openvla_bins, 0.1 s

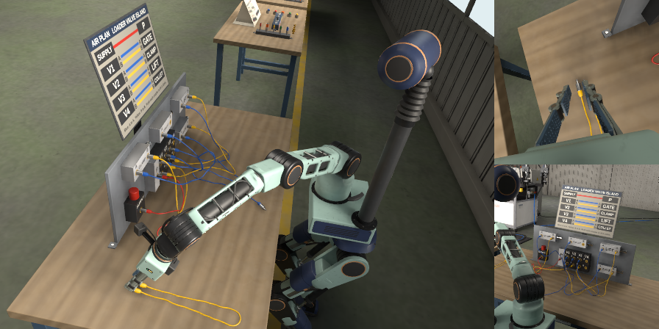R -305 313 1033, -57 56 60, 29 -55 78, 30. Base. Camera 955, 11 -80 -59

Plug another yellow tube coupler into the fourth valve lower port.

120 129 133 128 128 128 39 128 128 128
